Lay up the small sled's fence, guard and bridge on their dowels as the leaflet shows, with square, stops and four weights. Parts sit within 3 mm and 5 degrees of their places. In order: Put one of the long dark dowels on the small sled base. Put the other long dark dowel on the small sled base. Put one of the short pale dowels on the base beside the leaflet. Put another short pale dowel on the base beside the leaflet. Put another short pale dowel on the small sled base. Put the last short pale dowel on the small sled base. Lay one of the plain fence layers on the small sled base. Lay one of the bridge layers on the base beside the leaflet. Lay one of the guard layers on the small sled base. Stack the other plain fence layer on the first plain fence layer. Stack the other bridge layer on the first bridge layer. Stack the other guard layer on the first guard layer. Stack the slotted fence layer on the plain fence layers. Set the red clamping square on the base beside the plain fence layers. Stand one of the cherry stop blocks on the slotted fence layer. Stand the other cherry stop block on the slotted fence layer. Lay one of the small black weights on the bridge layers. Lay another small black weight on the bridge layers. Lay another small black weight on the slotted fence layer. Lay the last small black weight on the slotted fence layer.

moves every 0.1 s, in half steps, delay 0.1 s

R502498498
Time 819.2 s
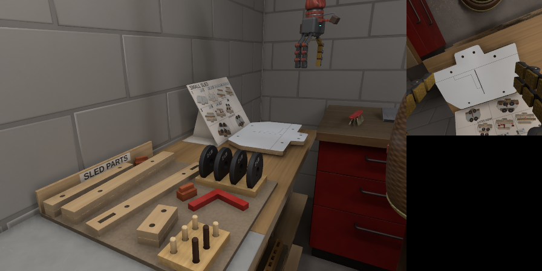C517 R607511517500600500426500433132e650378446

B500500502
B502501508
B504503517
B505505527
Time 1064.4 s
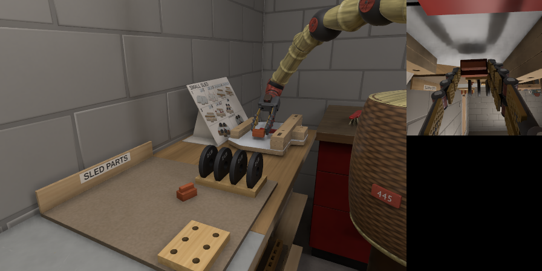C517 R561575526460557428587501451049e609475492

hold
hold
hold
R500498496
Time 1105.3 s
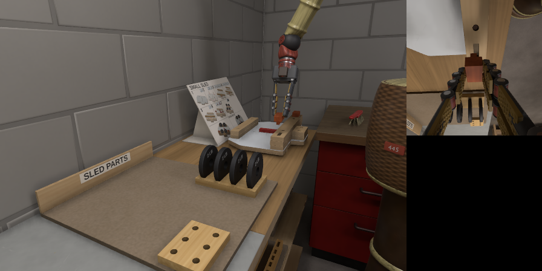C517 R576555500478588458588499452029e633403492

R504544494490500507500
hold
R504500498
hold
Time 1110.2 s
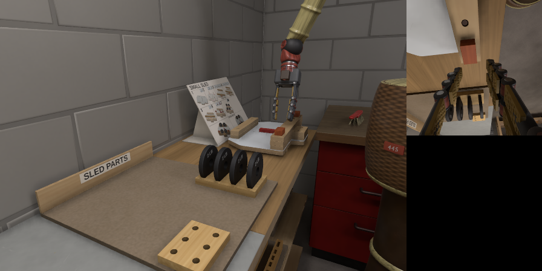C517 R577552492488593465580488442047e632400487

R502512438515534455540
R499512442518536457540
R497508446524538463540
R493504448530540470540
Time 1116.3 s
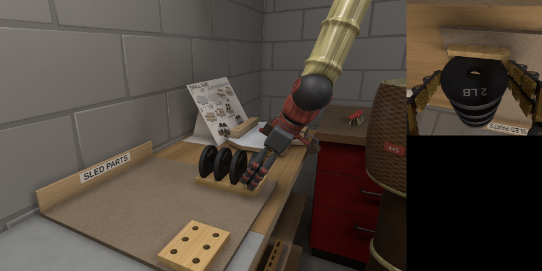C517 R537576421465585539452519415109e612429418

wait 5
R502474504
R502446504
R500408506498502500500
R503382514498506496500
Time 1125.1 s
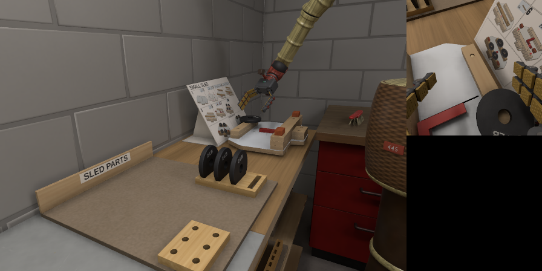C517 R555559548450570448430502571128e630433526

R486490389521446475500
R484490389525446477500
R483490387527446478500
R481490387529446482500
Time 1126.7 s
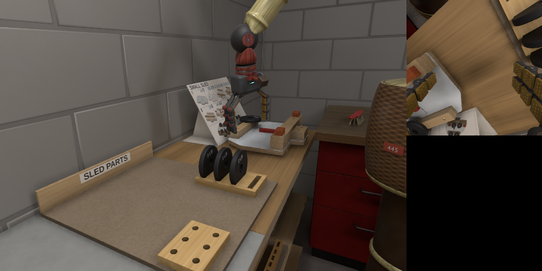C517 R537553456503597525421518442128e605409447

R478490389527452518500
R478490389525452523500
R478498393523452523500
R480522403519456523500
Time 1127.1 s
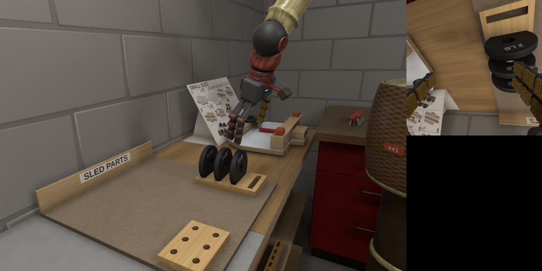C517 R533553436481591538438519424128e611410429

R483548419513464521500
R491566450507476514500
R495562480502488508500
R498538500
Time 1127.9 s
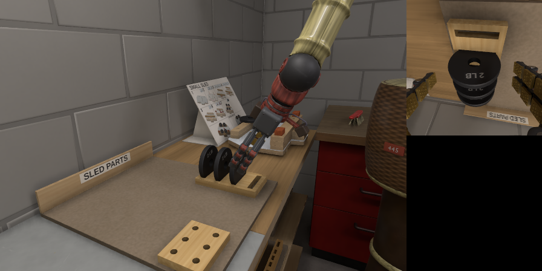C517 R530566423464585539452519415128e611421420

hold
R498508506
R495524512
R491536519
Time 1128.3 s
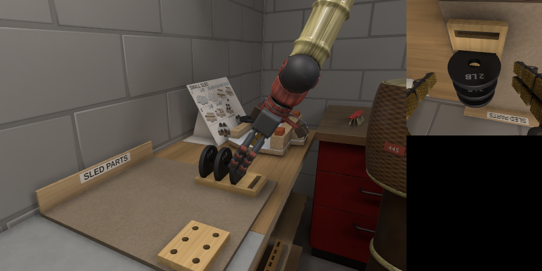C517 R529568424465585539451519415128e610424420

R487538519
R487532517500498500500
R491528517
R495518512
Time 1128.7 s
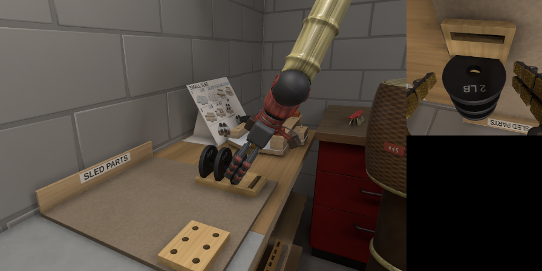C517 R526576427465585539452520414128e606430421

hold
hold
R502496502
hold
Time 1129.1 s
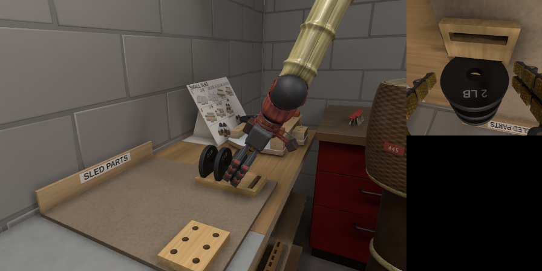C517 R526577428465585539452520414128e606431422

hold
R502498504
R500498506
R500498506
hold
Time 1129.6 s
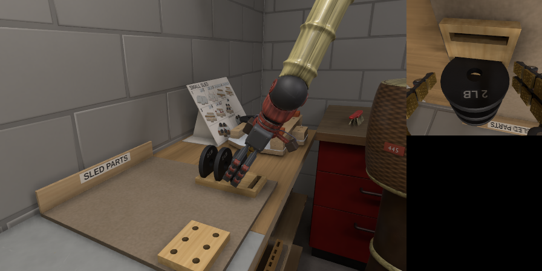C517 R526577428465585539452520414128e605431422

hold
R502496502500500500460
R502496502500500500460
R502498502500500500460
hold
R502498502500500500460
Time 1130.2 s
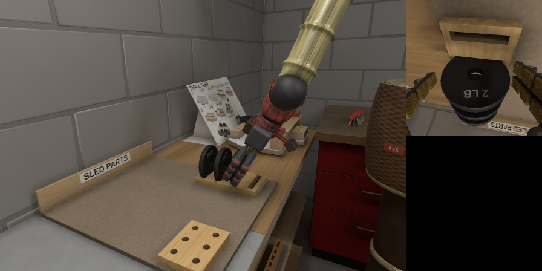C517 R526577428465585539452520414121e605431422

R502496502500500500460
R502496504500502500460
R502496504500500500490
R502496504500500500490
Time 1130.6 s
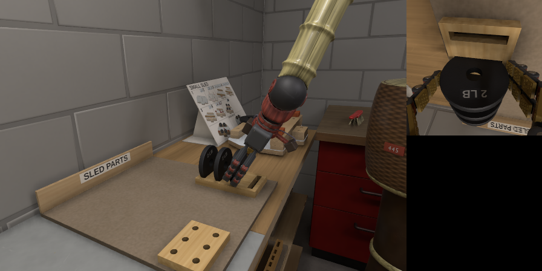C517 R525577428465585539452520415109e605431422

R502496504500500500490
hold
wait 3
R502472504
R502448508500498500500
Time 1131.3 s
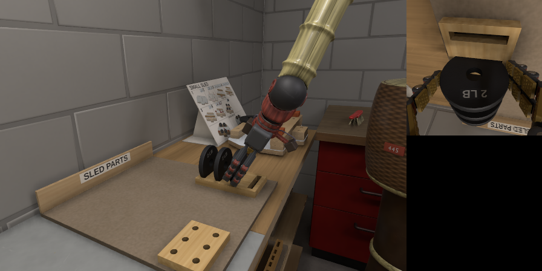C517 R526577428465585540452520414109e606431422

R503436522496488494500
R506442538491478488500
R507462554491470482500
R505478558493468480500
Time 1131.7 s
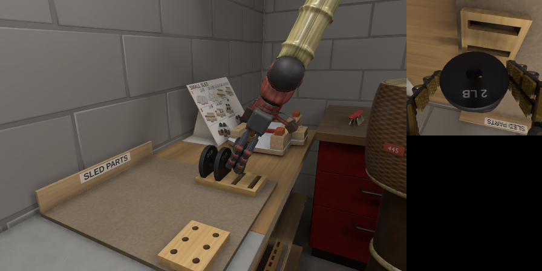C517 R527568435467589531466519408109e608419430

R505490558493468480500
R503492556493466480500
R505488558495466480500
R509488558497466480500
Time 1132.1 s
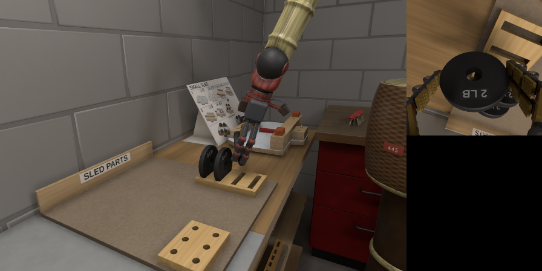C517 R529568448476595518496518402109e602413440

R511488557499468480500
R511490557501468478500
R511490557501466478500
R509490556503466478500
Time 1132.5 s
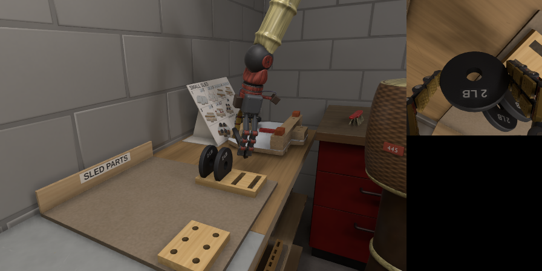C517 R531568458487598514519516403109e596410450

R509490558505466480500
R511492557505466480500
R513490557507466480500
R513490557509468479500
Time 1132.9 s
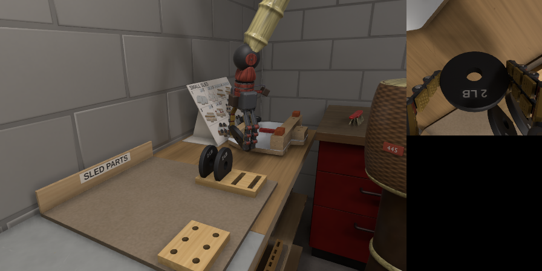C517 R532568471499599514544513411109e594412457

R511490557511468481500
R511492557511468481500
R511492557513466481500
R511490557513466481500
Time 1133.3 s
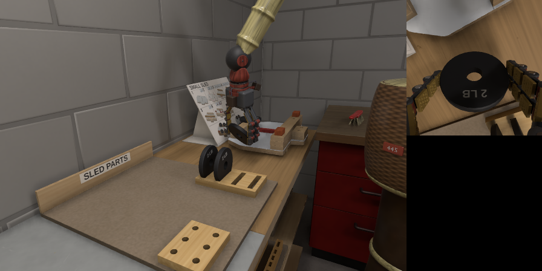C517 R534568483509597522566511425109e591416461

R511488557515466481500
R511490559517468483500
R511490559517468485500
R511490559519466485500
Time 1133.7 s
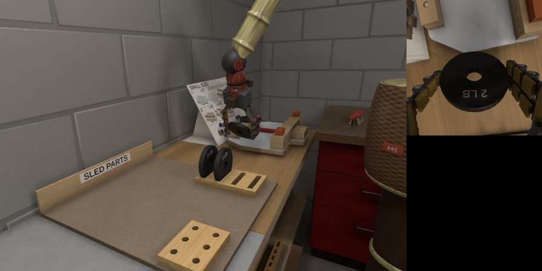C517 R536567495514593534582508444109e590419463

R511490559519466485500
R511492557521466487500
R509490558521468489500
R509488558523468491500
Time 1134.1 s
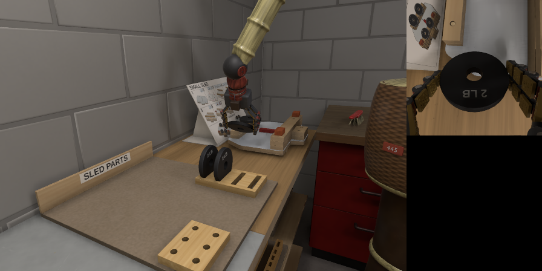C517 R538567508513586549594505466109e589421465

R509488560524468493500
R511490559524466493500
R511490559524466495500
R511490559526468495500
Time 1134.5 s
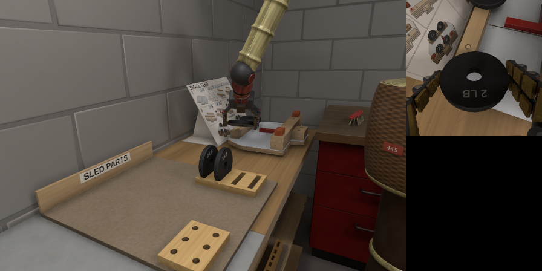C517 R540567521504577564599503490109e590423467

R509488560526468497500
R509488560524466499500
R509490560524466501500
R511492559524468503500
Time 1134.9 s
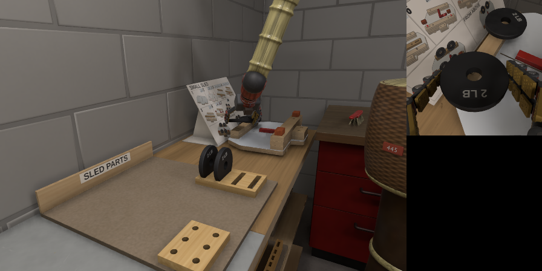C517 R541567534489565575599501514109e592426472

R509496560526468504500
R509504554524468505500
R508524540518476505500
R505536524510486505500
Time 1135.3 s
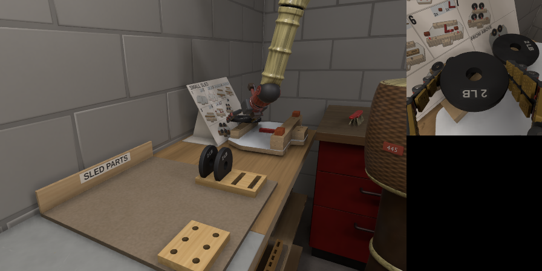C517 R542569546471552580594499535109e594434480

R504526508
R500504498502496502500
hold
hold
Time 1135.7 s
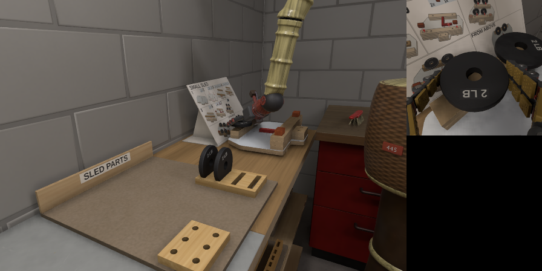C517 R542574547468550580593499538109e593438482

R504492498
hold
hold
R504492496
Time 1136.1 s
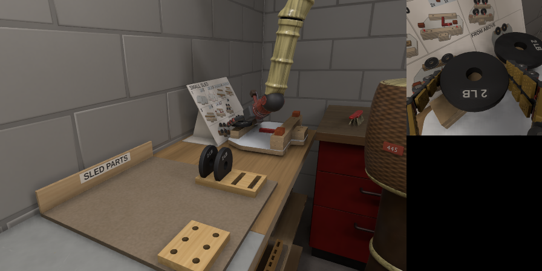C517 R542574547468550580593499538109e593438482

hold
hold
hold
hold
R504500496502500500500
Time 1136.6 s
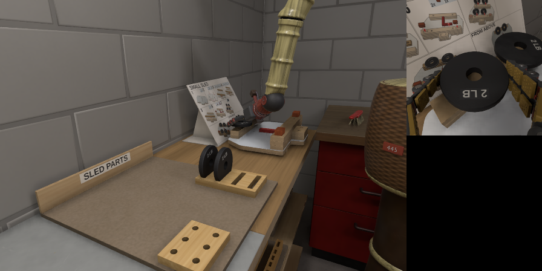C517 R543574547468550580593499538109e593438482

R504508492
R504510492502500500500
R502504496
R504500498
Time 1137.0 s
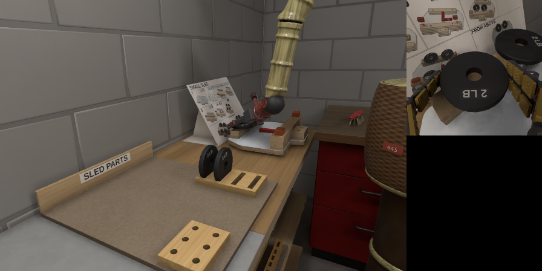C517 R542576546468549581593499538109e592441481

hold
hold
R504500500500500500513
hold
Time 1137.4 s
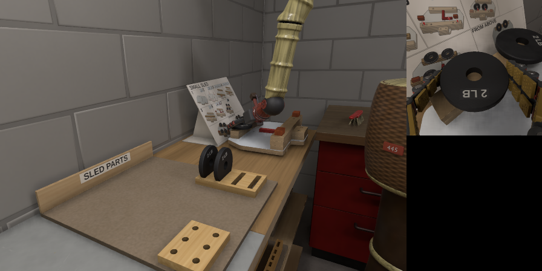C517 R542576546468549581593499538109e592441481

hold
hold
hold
hold
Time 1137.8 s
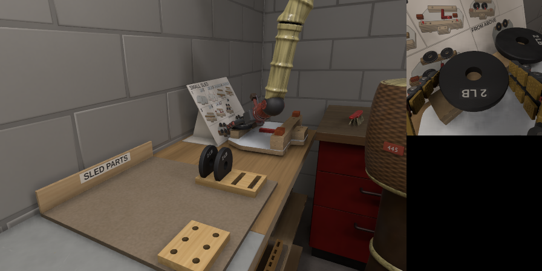C517 R543577546468549581593499538122e592442482

hold
hold
hold
R502472498
R502448496500502500500
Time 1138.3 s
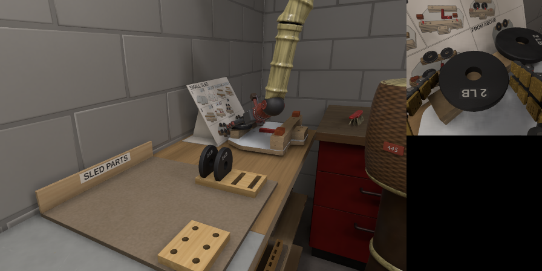C517 R542574546468549581593499538122e592441481

R499422482494510498500
R498416464486520497506
R491432440478532497500
R488464423472542496500
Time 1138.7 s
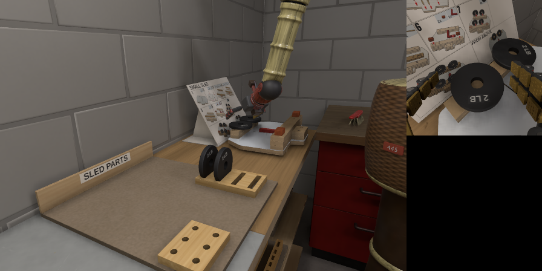C517 R542561539479556580597500526122e595425474

R483486411466546496500
R481492409464548500500
R485492409464548504500
R487492411464548508500
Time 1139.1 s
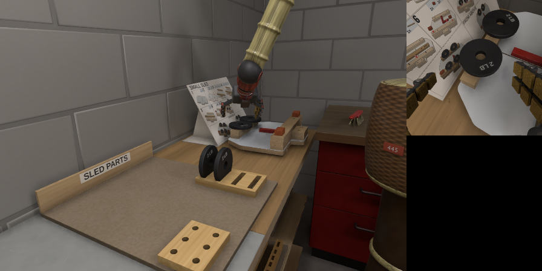C517 R538559522503574567600503492128e592419466

R487490409465548512500
R485492409467548514500
R483492409467548516500
R483492411469548520500
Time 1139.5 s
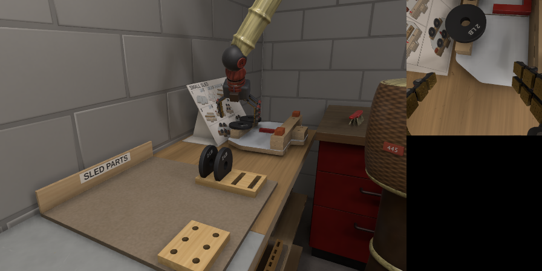C517 R535558503514588546591507459128e591416463

R485490413471548522500
R485490413475548523500
R483490413477548525500
R485492413480548527500
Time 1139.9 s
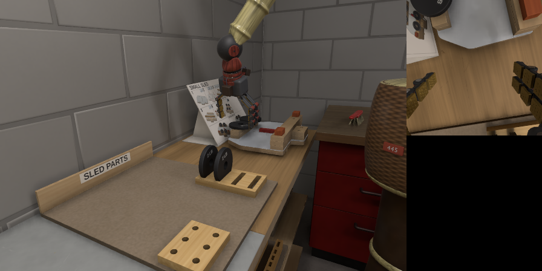C517 R530556484510597524566512426128e594412460

R485490415482548531500
R483490415484548531500
R483490415486548533500
R483490415490548533500
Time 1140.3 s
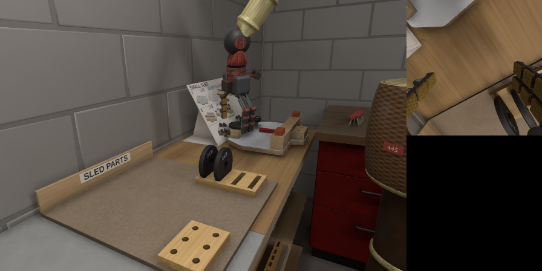C517 R527555469496599515539515409128e598407455

R485490417494548532500
R485490419498548532500
R485490419500548532500
R483490419502546532500
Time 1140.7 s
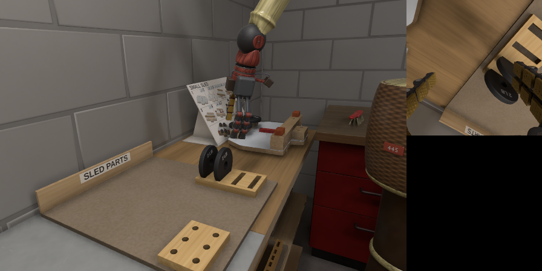C517 R523554452479596518501518402128e602404445

R485494421504546530500
R488500423508548530500
R488522429510546527500
R488546435509540525500
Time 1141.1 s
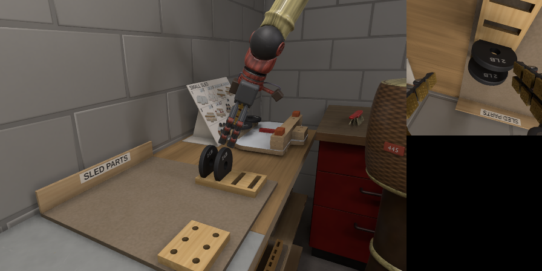C517 R519556435467588534461520410128e605411431

R493564456507528518500
R497560480505514510500
R502538500
hold
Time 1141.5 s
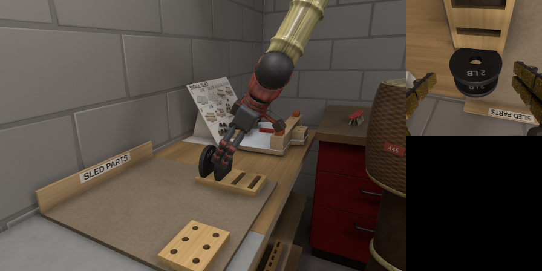C517 R518567430466585540451520415128e602423423

hold
R504496502
hold
hold
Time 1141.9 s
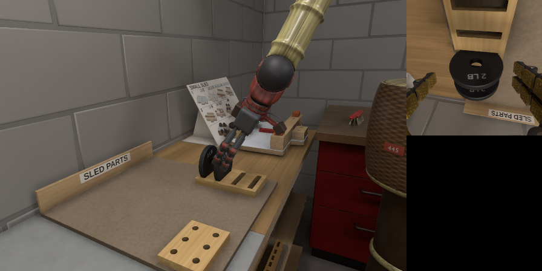C517 R518567430465585539452520415128e602423423

hold
R500498502
R500498504
hold
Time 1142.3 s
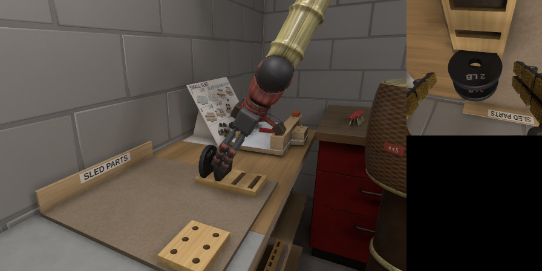C517 R518567430465585539452520415128e602423423

hold
hold
R498512504
R496528508500500502500
R493536512
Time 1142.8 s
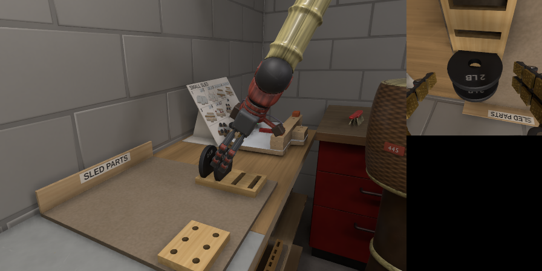C517 R518570431465585539452520415128e601426423

R491532515
R491526515
R495522514
R497510510
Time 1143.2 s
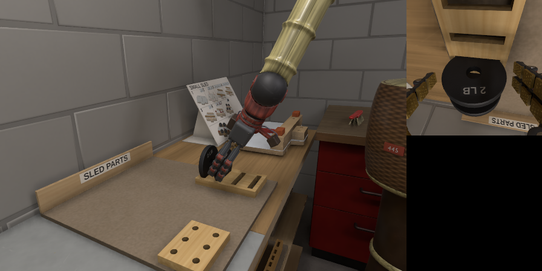C517 R515576433465585540451520415128e598432424

hold
hold
hold
hold
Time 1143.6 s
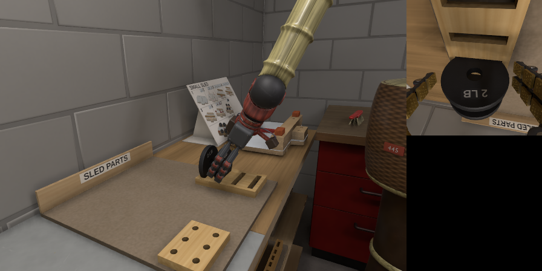C517 R515577434465585539452519415128e598432425

hold
hold
R502494502
hold
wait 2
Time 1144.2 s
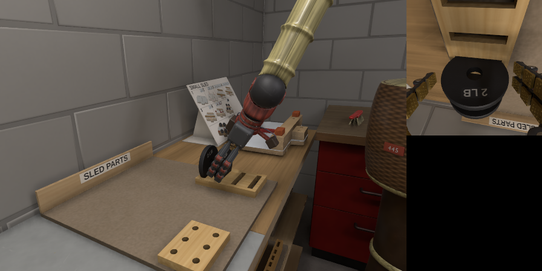C517 R515577434465585539452519415128e598432425

hold
R502498502500500500460
R502498502500500500460
R502496502500500500460
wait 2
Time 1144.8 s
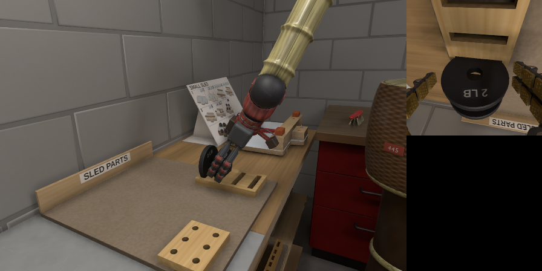C517 R515577434465585539452520415124e598432425

R502498502500500500460
R502498502500500500460
R504498502500500500460
R504498502500500500490
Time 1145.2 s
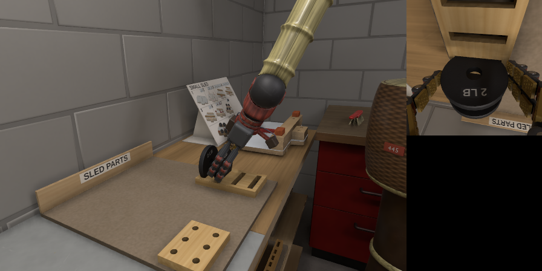C517 R515577434465585539452519415109e598432425

R504498502500500500490
R504498502500500500490
hold
hold
